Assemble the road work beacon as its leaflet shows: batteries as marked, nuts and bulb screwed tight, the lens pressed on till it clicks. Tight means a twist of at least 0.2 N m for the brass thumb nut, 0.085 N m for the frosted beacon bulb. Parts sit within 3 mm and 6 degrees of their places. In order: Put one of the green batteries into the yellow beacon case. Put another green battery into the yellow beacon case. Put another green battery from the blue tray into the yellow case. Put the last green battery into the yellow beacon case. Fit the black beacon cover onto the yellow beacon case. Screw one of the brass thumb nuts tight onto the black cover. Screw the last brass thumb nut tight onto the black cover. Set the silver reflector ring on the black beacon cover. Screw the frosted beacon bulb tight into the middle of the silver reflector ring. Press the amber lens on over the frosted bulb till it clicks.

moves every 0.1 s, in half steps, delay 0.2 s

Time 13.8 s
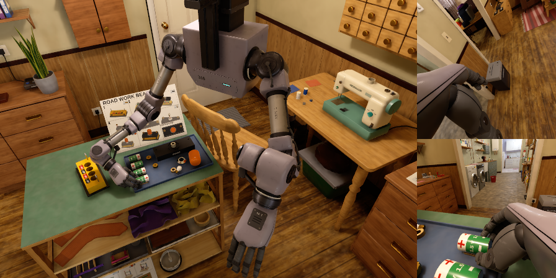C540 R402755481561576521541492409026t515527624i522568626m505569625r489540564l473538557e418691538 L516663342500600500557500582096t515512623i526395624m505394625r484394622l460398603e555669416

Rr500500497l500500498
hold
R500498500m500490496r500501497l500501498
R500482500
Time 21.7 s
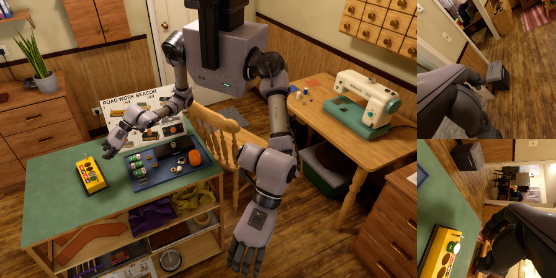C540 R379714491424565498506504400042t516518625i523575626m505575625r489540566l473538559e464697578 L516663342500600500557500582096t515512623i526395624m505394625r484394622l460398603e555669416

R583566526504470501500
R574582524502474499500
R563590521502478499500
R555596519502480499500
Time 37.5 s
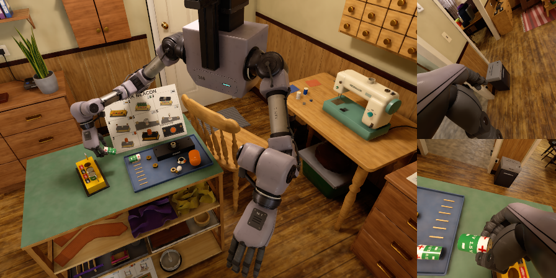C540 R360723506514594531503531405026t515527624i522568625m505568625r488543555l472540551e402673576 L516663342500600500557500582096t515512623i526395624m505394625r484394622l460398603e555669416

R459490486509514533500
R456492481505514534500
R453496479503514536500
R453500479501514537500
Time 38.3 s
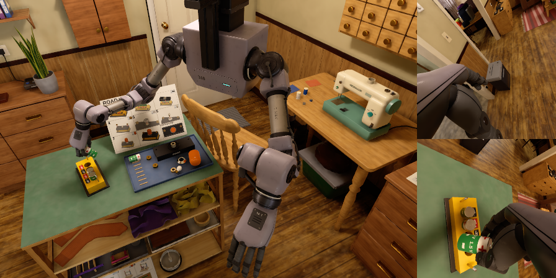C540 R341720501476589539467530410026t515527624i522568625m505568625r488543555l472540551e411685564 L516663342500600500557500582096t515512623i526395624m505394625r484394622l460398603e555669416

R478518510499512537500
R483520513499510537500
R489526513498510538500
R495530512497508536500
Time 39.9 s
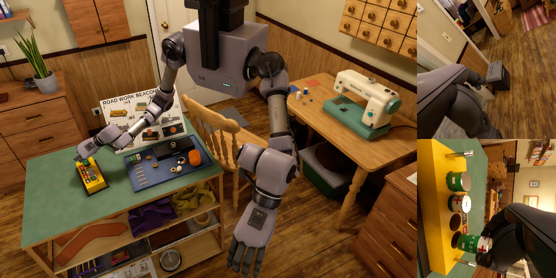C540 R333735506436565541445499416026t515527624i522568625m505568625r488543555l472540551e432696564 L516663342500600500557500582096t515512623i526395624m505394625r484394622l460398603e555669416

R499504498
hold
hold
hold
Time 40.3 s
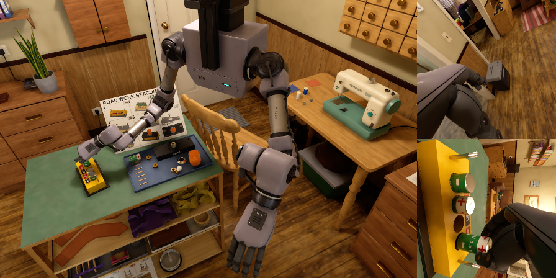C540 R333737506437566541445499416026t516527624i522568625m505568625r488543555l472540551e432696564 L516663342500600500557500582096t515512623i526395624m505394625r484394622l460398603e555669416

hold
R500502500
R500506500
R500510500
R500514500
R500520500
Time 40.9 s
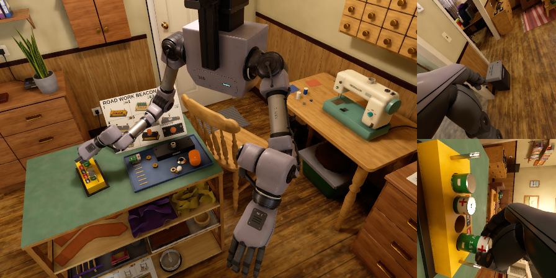C540 R333738506437566541445499416026t516527624i522568625m505568625r488543555l472540551e432697564 L516663342500600500557500582096t515512623i526395624m505394625r484394622l460398603e555669416

R500522500
R500522500
R500522500
R500522500
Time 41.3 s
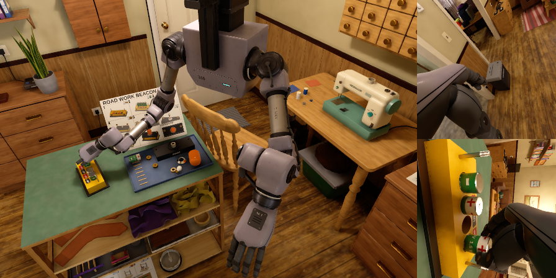C540 R333742506437566541445499416026t516527624i522568625m505568625r488543555l472540551e433697562 L516663342500600500557500582096t515512623i526395624m505394625r484394622l460398603e555669416

R500514500
hold
hold
R500500500t501516496i499490498m500493498
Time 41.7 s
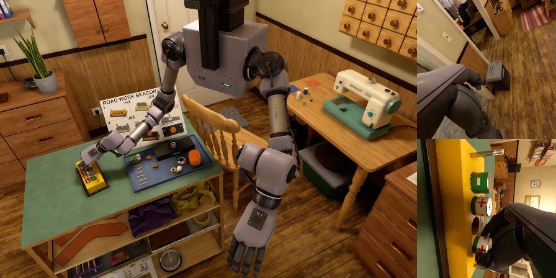C540 R333746506437566541445499416026t516527624i522568625m505568625r488543555l472540551e433697561 L516663342500600500557500582096t515512623i526395624m505394625r484394622l460398603e555669416

R498500501500502500500t500505499i500497499m500497499
Rt500499500i500501500m500501500
R500500500500500500500
Ri500501500m500501500
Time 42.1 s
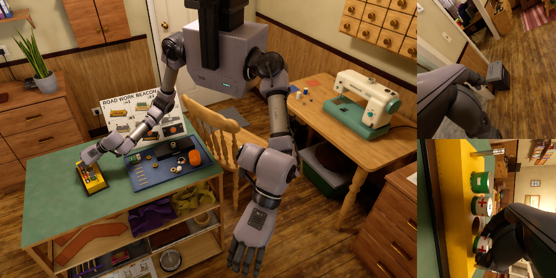C540 R333746506437566541444499417029t515525624i522569625m505569625r488543555l472540551e433697561 L516663342500600500557500582096t515512623i526395624m505394625r484394622l460398603e555669416

R500496500t500499500i500501500m500501500
R500474500t500497500i500503500m500503500
R499452498501498496500t500494500i500505500m500506500r500499503l500499502
R498442494504498491500m500504500r500498506l500499504
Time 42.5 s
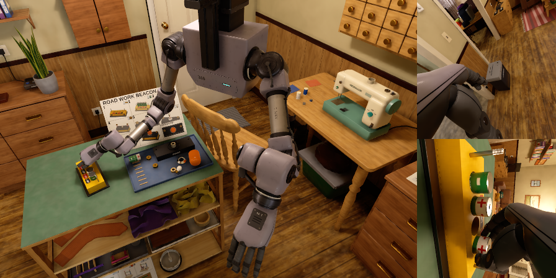C540 R333744506437566541445499417032t515524624i523571625m505571625r488543555l472540551e433697562 L516663342500600500557500582096t515512623i526395624m505394625r484394622l460398603e555669416

R497446488506498484500i500502500r500497507l500499504
R495450483506496476500r500499506l500499505
R495454481506494469500r500500504l500499504
R499462480505492465500r500500503l500499504
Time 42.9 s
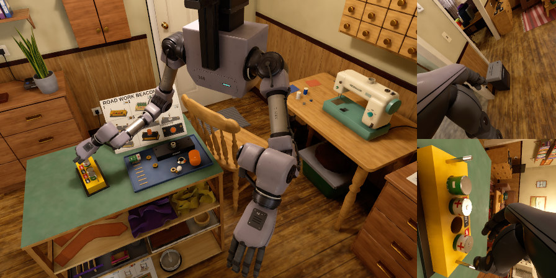C540 R333733504443571542447507416041t515519624i523575626m505575625r489540563l473539556e428695562 L516663342500600500557500582096t515512623i526395624m505394625r484394622l460398603e555669416

R503470481505492464500r500500502
R506472484502490462500
R509474487501492463500
R515478494499492463500
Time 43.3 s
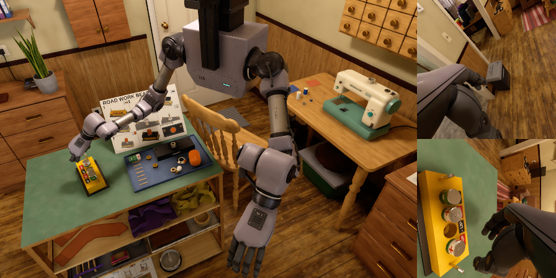C540 R334726500460582541456523413041t515519624i523575626m505575625r489540566l473538559e418691558 L516663342500600500557500582096t515512623i526395624m505394625r484394622l460398603e555669416

R518480499496492462500
R521482509496492462500
R522482515496492462500
R525488518494492462500
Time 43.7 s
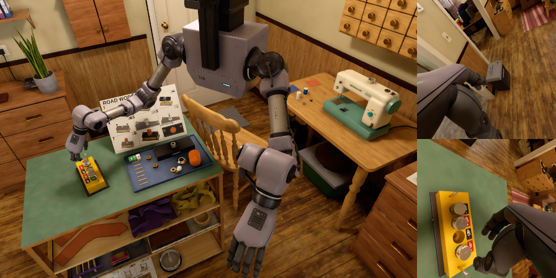C540 R338722500480590538470531410041t515519624i523575626m505575625r489540566l473538559e409684560 L516663342500600500557500582096t515512623i526395624m505394625r484394622l460398603e555669416

R528490522492492463500
R529496525490490463500
R532502527488488464500
R532508527487488466500
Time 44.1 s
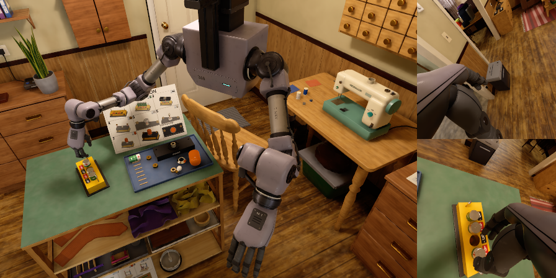C540 R345720504502594533485533407041t515519624i523575626m505575625r489540566l473538559e401676568 L516663342500600500557500582096t515512623i526395624m505394625r484394622l460398603e555669416

R534512526485488467500
R538518525485488467500
R541522522485488467500t500499500i500501500m500501500
R547526521485486467500
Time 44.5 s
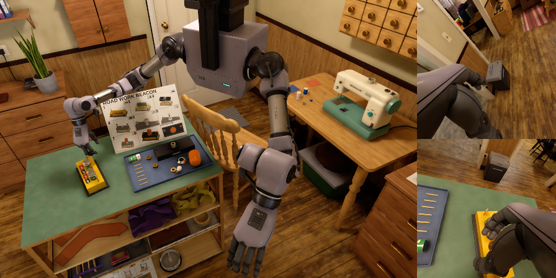C540 R353722508521594526502526403041t515519624i523575626m505575625r489540566l473538559e398669576 L516663342500600500557500582096t515512623i526395624m505394625r484394622l460398603e555669416

R549532520485486467500
R553538521488484468500
R559546520490480470500
R563552519492478469500
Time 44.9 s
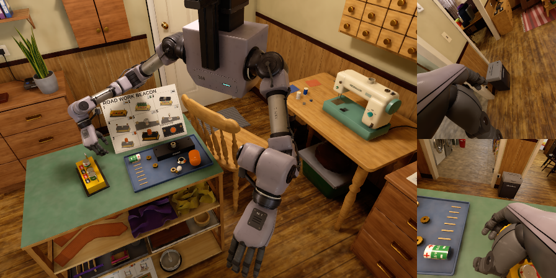C540 R364729513540590520517514402043t515518624i523576626m505576625r489540566l473538559e399669578 L516663342500600500557500582096t515512623i526395624m505394625r484394622l460398603e555669416

R560558517494476470500
R556560518497476472500
R552556517498476476500
R535536514498484484500
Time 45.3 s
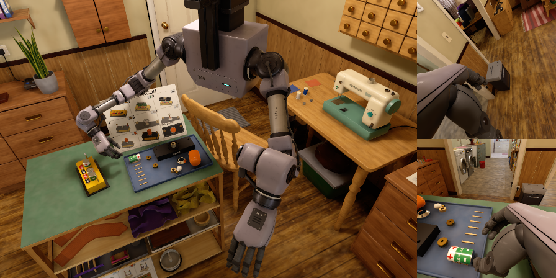C540 R377740517555581523535503406043t515518624i523576626m505576625r489540566l473538559e403677570 L516663342500600500557500582096t515512623i526395624m505394625r484394622l460398603e555669416

R514514505
hold
hold
R504518499502500499500
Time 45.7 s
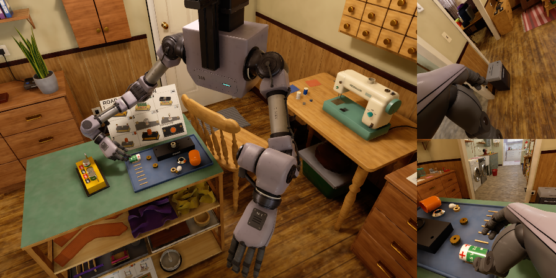C540 R382744518558577526541500409043t515518624i523576626m505576625r489540566l473538559e405681565 L516663342500600500557500582096t515512623i526395624m505394625r484394622l460398603e555669416

R507536502
R511542501
R509540504
R507532502
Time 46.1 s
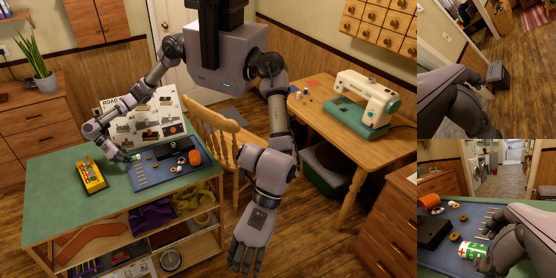C540 R383750519559576527541500409043t515518624i523576626m505576625r489540566l473538559e407683562 L516663342500600500557500582096t515512623i526395624m505394625r484394622l460398603e555669416

R505522503t500502500i500498500m500499500
R502510499t500505500i499495500m500495500
Ri499495500
Rt500504500i499494500m500495500
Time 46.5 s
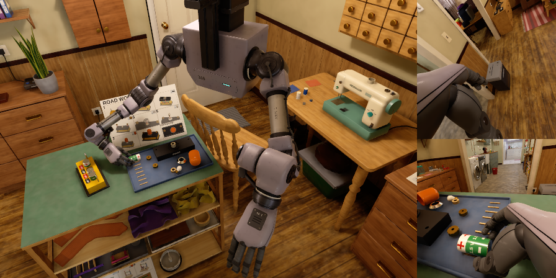C540 R384755519559576527541500409039t515520624i523574626m505575625r489540566l473538559e408684559 L516663342500600500557500582096t515512623i526395624m505394625r484394622l460398603e555669416

Rt500504500i499494500m500495500
Ri499494500m500495500
Rt500499500i500499500m500495500
Rt500503499i500497499m500499499
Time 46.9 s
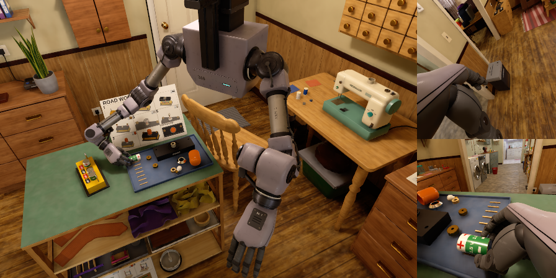C540 R384755519559576527541500409029t515523625i522567626m505568625r489540566l473538559e408684559 L516663342500600500557500582096t515512623i526395624m505394625r484394622l460398603e555669416

Rt501512497i499493498m500496498r500500498l500500498
Rt501521495i499489497m500493497r500500497
Rt502522494i499488497m500491497l500500497
Rm500490497r500500497
Ri499487496r500500497l500500498
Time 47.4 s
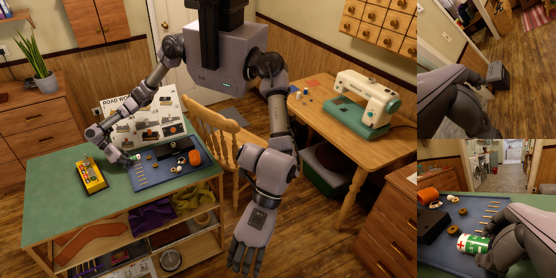C540 R384755519559576527541500409027t515525624i522567626m505567625r489540563l473538557e408684559 L516663342500600500557500582096t515512623i526395624m505394625r484394622l460398603e555669416

R500498500l500500498
R498482501r500500497l500500498
R498462501501500502500
R494444502505502505500i499488497r500501497l500501498
R492438502510504508500
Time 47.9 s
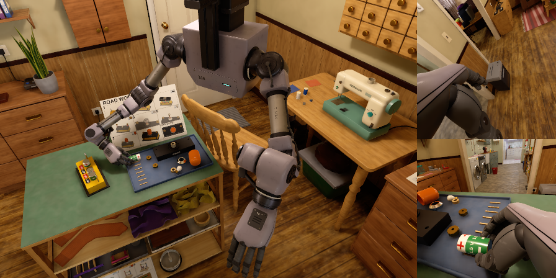C540 R384753519558576527541501409026t515525624i522566625m505567625r489540559l473538554e407683562 L516663342500600500557500582096t515512623i526395624m505394625r484394622l460398603e555669416

R488434501514508513500
R484436502519510518500r500501499l500501498
R480440501523512523500
R475446500523514525500
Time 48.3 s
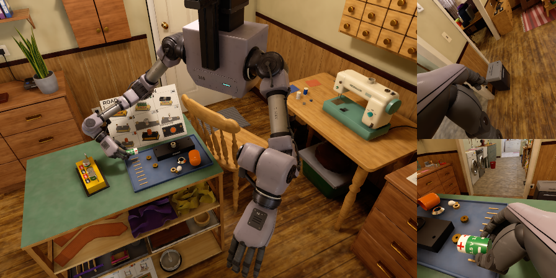C540 R382740519553579531538511408026t515525624i522566626m505567625r488541557l473539553e405677575 L516663342500600500557500582096t515512623i526395624m505394625r484394622l460398603e555669416

R473454501523514525500r500501499l500501499
R471462501524514527500
R468470498520516530500
R467476498518516530500
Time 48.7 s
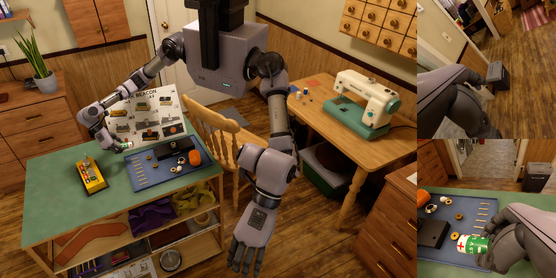C540 R377730520542581540525533409026t515525624i522566626m505567625r488542556l472540551e402671581 L516663342500600500557500582096t515512623i526395624m505394625r484394622l460398603e555669416

R465480499518514530500
R465484495516514531500
R465486493515514533500
R463484493513514534500
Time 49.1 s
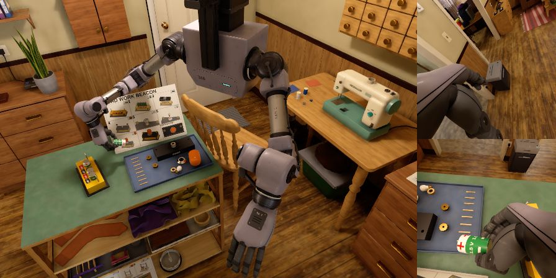C540 R369725520529583548506548413026t515525624i522566626m505567625r488543556l472540550e402671581 L516663342500600500557500582096t515512623i526395624m505394625r484394622l460398603e555669416

R461484492511514534500
R460486490510514537500
R463488487508512537500
R463488485506512538500
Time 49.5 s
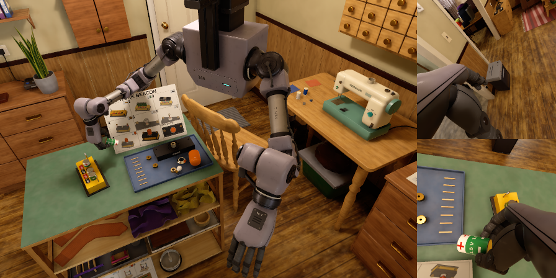C540 R360722519514584553484554418026t515525624i522566626m505567625r488543556l472540550e404675577 L516663342500600500557500582096t515512623i526395624m505394625r484394622l460398603e555669416

R462490483503510536500
R464490481504510538500
R465492478502510539500
R469494477500508539500
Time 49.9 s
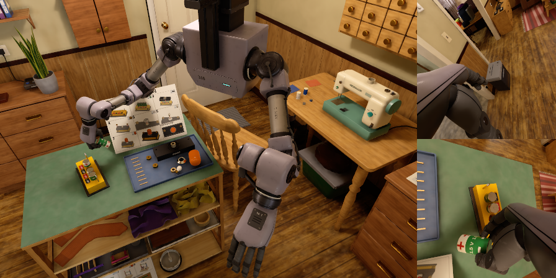C540 R352720516496584555463550422026t515525624i522566626m505567625r488543556l472540550e410683570 L516663342500600500557500582096t515512623i526395624m505394625r484394622l460398603e555669416

R471496477499506537500
R473498474498506538500
R475506469496504538500
R479514468496504540500
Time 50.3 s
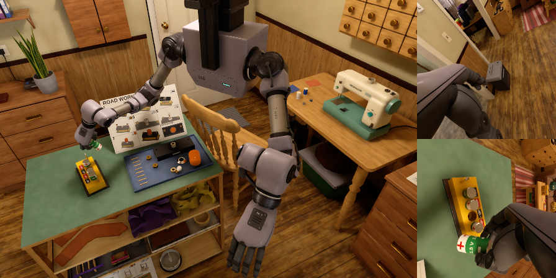C540 R345718511478580555446537424026t515525624i522566626m505567625r488543556l472540550e417690562 L516663342500600500557500582096t515512623i526395624m505394625r484394622l460398603e555669416

R483526465496502540500
R486538464494500539500
R491548467493498535500
R495554472495498530500
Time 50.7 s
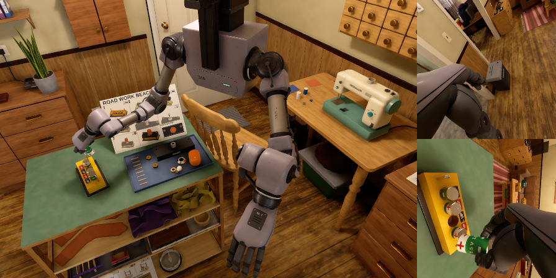C540 R339721504458573553436517425026t515525624i522566626m505567625r488543556l472540550e428696555 L516663342500600500557500582096t515512623i526395624m505394625r484394622l460398603e555669416

R496558478497498521500
R500554484497498513500
R500536492498498507500
hold
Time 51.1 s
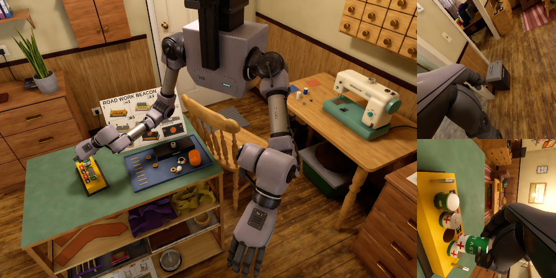C540 R338731498445566551434502425026t515525624i522566626m505567625r488543556l472540550e435699551 L516663342500600500557500582096t515512623i526395624m505394625r484394622l460398603e555669416

hold
hold
R502504499498500501500
R502508499496500501500
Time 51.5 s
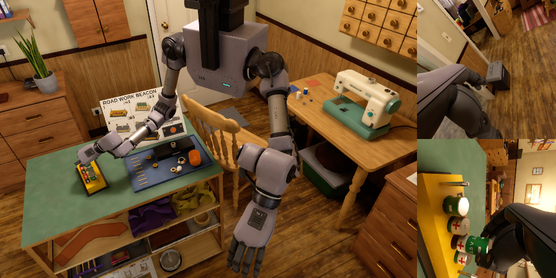C540 R338735498443565550435500424026t515525624i522566626m505567625r488543556l472540550e436699551 L516663342500600500557500582096t515512623i526395624m505394625r484394622l460398603e555669416

R502510499
R500508500
hold
hold
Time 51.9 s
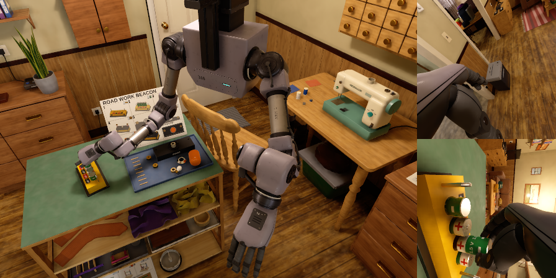C540 R338736498443566549435499424026t515525624i522566626m505567625r488543556l472540550e436699551 L516663342500600500557500582096t515512623i526395624m505394625r484394622l460398603e555669416

hold
R502500499
R502498499498500501500
hold
hold
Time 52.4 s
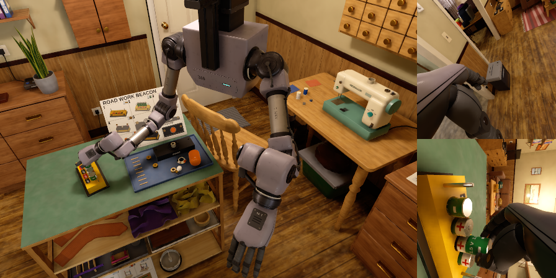C540 R338737497442566548435498424026t515525624i522566626m505567625r488543556l472540550e436699551 L516663342500600500557500582096t515512623i526395624m505394625r484394622l460398603e555669416

R500500500
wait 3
R500504500
R500508500
R500514500
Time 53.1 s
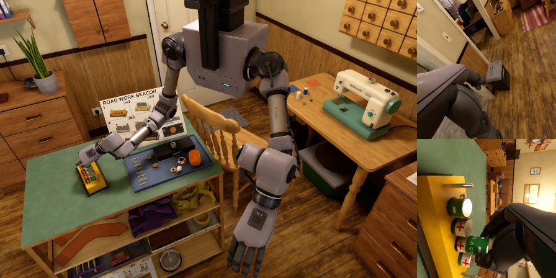C540 R338737498442566548435498424026t515525624i522566626m505567625r488543556l472540550e436699551 L516663342500600500557500582096t515512623i526395624m505394625r484394622l460398603e555669416

R499520498
R499524498
R500524500499500498500
R500526500
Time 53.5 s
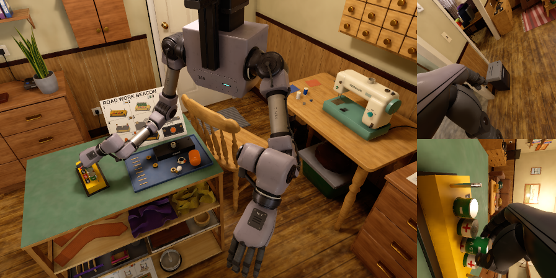C540 R338741497442566548435498424026t515525624i522566626m505567625r488543556l472540550e437700550 L516663342500600500557500582096t515512623i526395624m505394625r484394622l460398603e555669416

R500524500
R500516500t503521494
hold
R500500500
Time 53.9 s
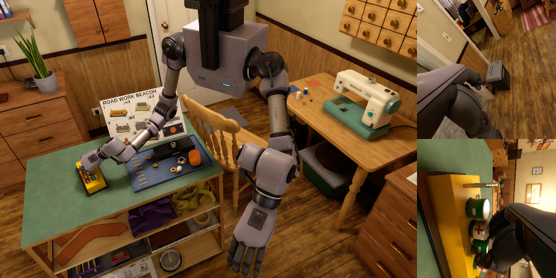C540 R338746497443567548434498424026t515525624i522566626m505567625r488543556l472540550e437700549 L516663342500600500557500582096t515512623i526395624m505394625r484394622l460398603e555669416

hold
Rt503516496i499491497m500493497
Rt501505499i500497499m500498499
Rt500499500i500501500m500501500
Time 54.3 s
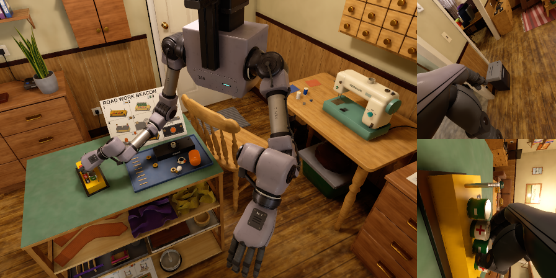C540 R338746497443567548435498424026t515525624i522566626m505567625r488543556l472540550e437700549 L516663342500600500557500582096t515512623i526395624m505394625r484394622l460398603e555669416

hold
Ri500501500m500501500
Rt500499500i500501500m500501500
R500498500t500497500i500503500m500503500
R500480500t500494500i501508500m500506500r500499503l500499502
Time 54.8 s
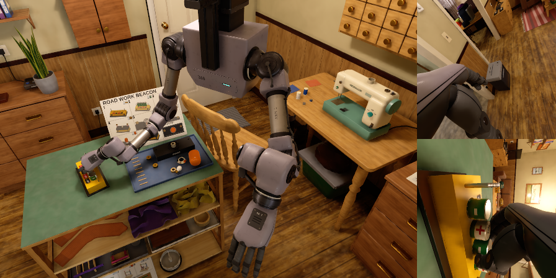C540 R338746497443567548435498424031t515523624i522569626m505569625r488543556l472540550e437700549 L516663342500600500557500582096t515512623i526395624m505394625r484394622l460398603e555669416

R500460500t500495500i501506500r500499505l501498505
R498452501t500498500r500499505l501498506
R500456500r500499506l500498505
R500474500t500501500r500499505l500499504
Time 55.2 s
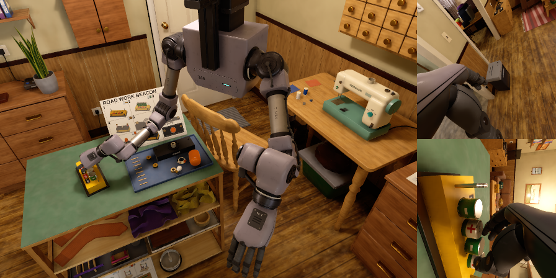C540 R338739497443567548435498424042t515518624i523575626m505575625r488542560l473538555e436699551 L516663342500600500557500582096t515512623i526395624m505394625r484394622l460398603e555669416

Rr500499504
R500498500
Rl500500501
hold
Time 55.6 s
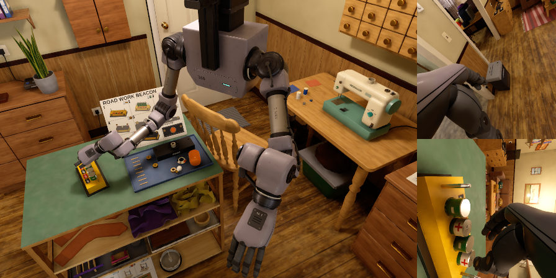C540 R338736497443567548435498424041t515519624i523575626m505575625r489540565l473537559e436699551 L516663342500600500557500582096t515512623i526395624m505394625r484394622l460398603e555669416

R500492500e500490500 L500490500e500490500
R500476500e500474500 L500474500e500474500
R500458500e500460500 L500456500e499458498
R500448500e500456500 L500448500e497452497
